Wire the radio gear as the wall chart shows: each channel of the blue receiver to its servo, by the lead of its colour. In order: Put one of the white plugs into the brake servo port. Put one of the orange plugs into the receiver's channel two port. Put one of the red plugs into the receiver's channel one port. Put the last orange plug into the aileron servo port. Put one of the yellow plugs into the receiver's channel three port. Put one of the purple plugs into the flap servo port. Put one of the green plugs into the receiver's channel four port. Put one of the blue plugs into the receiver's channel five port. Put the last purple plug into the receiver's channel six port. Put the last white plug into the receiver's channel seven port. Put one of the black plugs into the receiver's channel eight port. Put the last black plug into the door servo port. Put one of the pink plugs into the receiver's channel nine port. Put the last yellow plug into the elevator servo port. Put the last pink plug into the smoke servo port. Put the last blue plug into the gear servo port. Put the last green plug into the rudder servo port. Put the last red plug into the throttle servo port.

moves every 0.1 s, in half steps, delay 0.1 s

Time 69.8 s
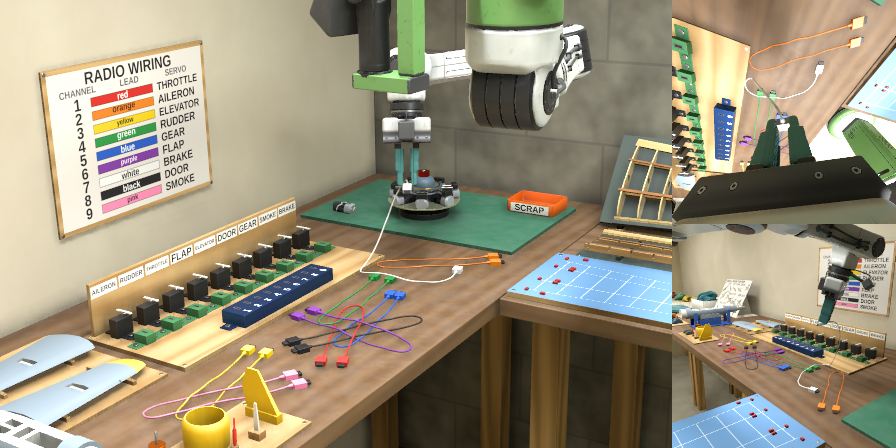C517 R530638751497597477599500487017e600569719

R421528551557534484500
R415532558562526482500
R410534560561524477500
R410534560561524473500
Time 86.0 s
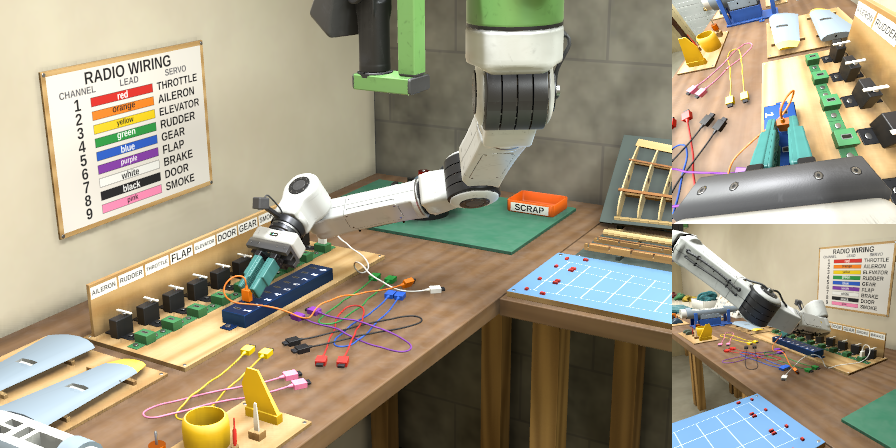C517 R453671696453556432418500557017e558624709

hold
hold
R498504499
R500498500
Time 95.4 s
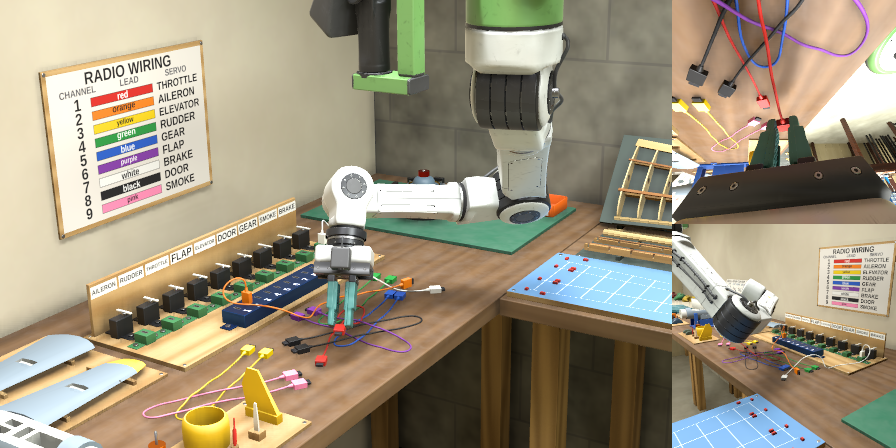C517 R495666648490585448598500482017e579630703

R479396542528516492500
R475406553537522488500
R470418562544526486500
R460438567550526482500
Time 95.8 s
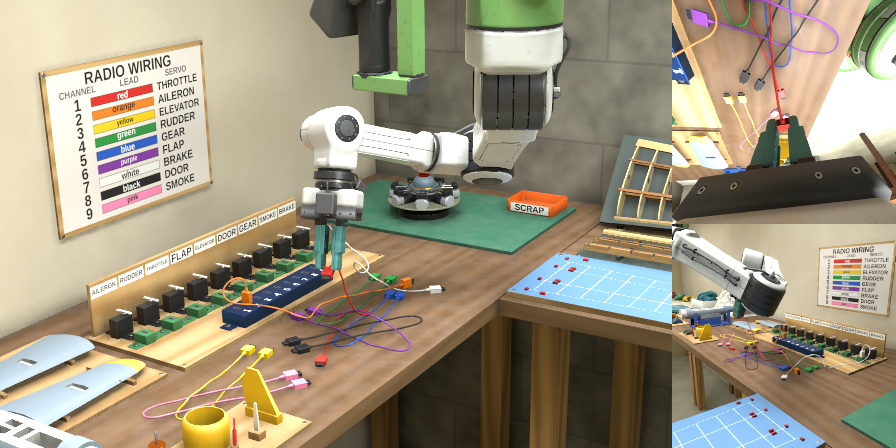C517 R491644658491595471595499468017e566615715

R451458571556526475500
R440482565557522472500e362370512
R432502558555518471500e355354489
R421524551556514469500e340360455
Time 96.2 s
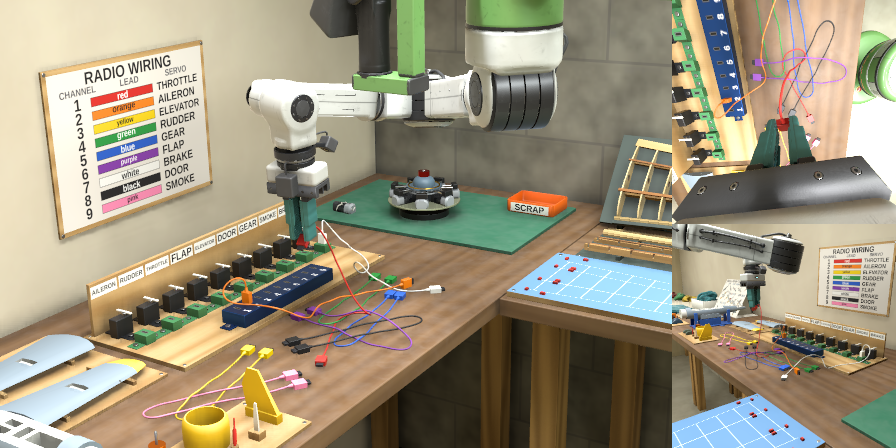C517 R479637672508599511587499451017e539589721

R415542545554510468500
R414554540551506470500
R420562536549504469500
R430564531546502472500e368486371
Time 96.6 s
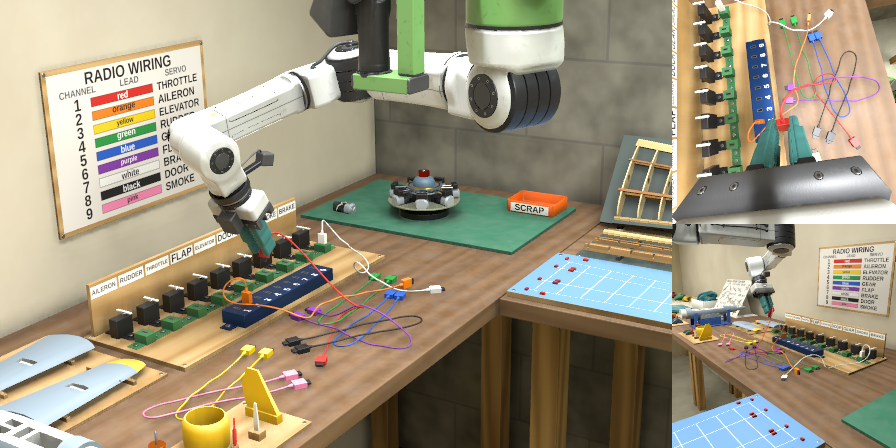C517 R459648683535579550583499444017e500574702

R444568525539500476500
R459558517528500484500
R481556509517500486500
R492540504511498491500
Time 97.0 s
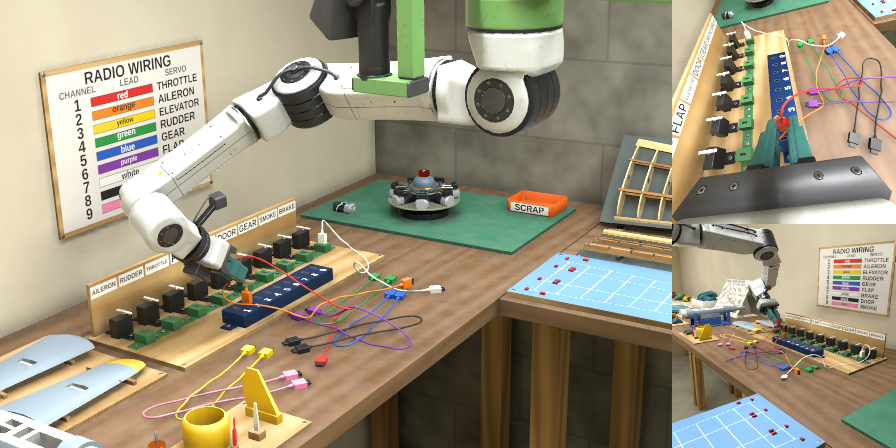C517 R450660687545561565582500443017e485577683

R500526500
R502512501501500498500
hold
R503502499500500500500
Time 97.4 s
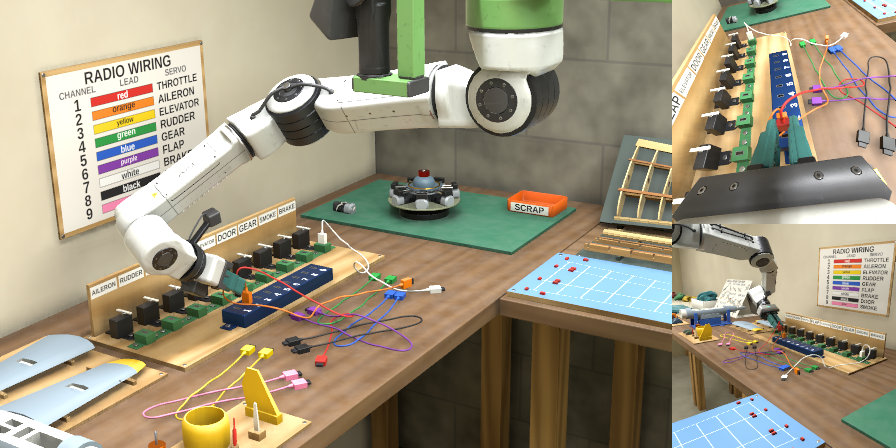C517 R449664687547557567582500443017e482583678

hold
hold
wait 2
R501504498
R499510497
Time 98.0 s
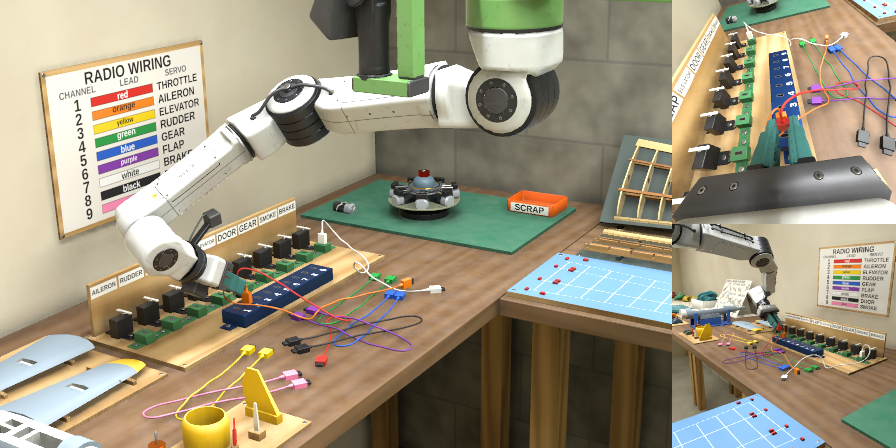C517 R449664687546557568582500443017e482583678

R497516495
R500520494
R499518496
R500512500
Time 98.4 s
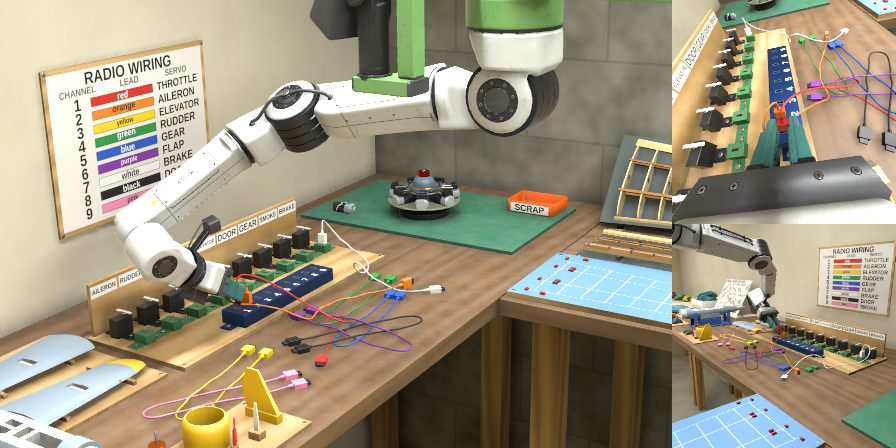C517 R449668686547557568582500443017e482586676

R501506504497500501500
R503502511
R502500520
R503498524
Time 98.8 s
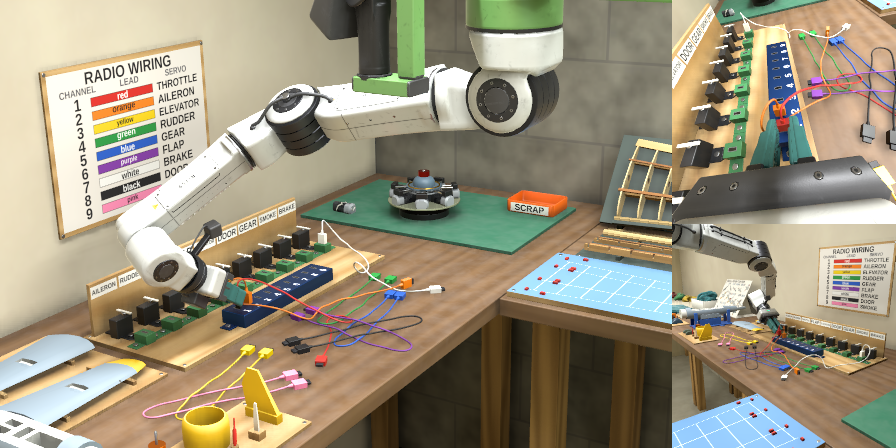C517 R449670687546558567582500443017e482586676

R504498522
R502498515
R501494504
R499486496
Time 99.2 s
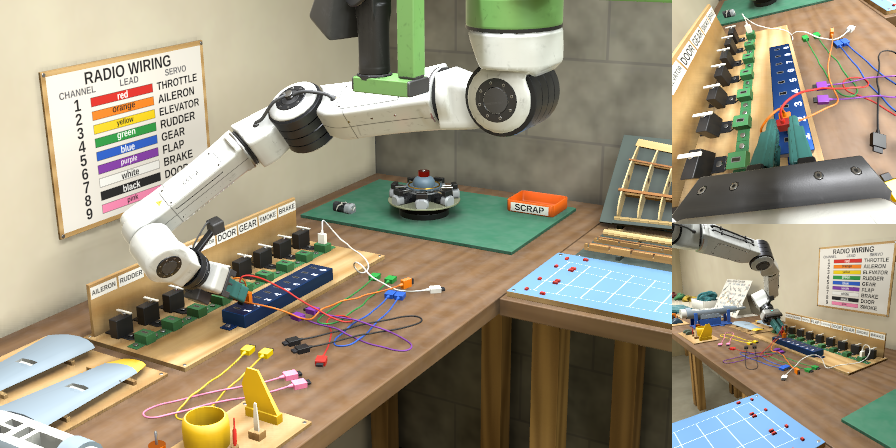C517 R450670692546558567582500443017e483586679

R500480485
R500478479
R500482479
R498488485
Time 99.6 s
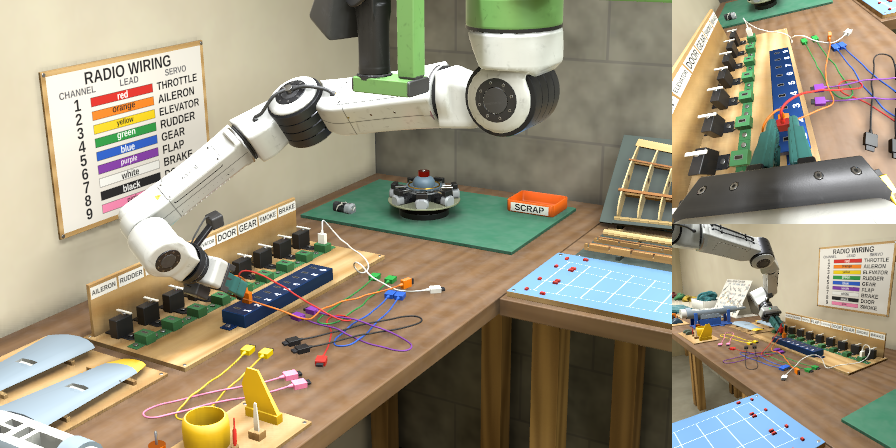C517 R449666689546558567583500443017e483583679

R500494492
R501496498
R500498500
hold
